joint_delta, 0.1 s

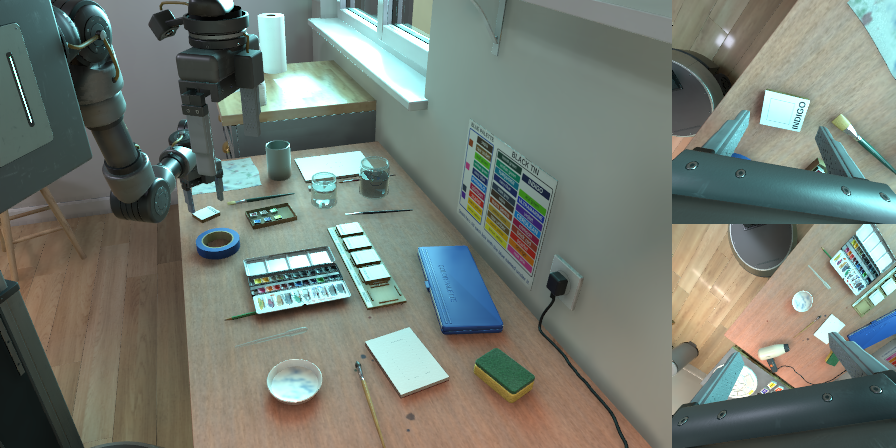R joints 138 -12 -117 89 -51 48 -164, 451 69 527, 0 0 -100, 0 100 0, 110. L joints -2 10 97 90 7 -101 -130, 11 662 49, 1 0 -100, 45 89 0, 86. Torso joints 853. Base. Camera 755 -464 786, -26 81 -53, 95 30 0

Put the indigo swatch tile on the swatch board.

R500500499500500500499500 L494501506493494504492500 B500500500
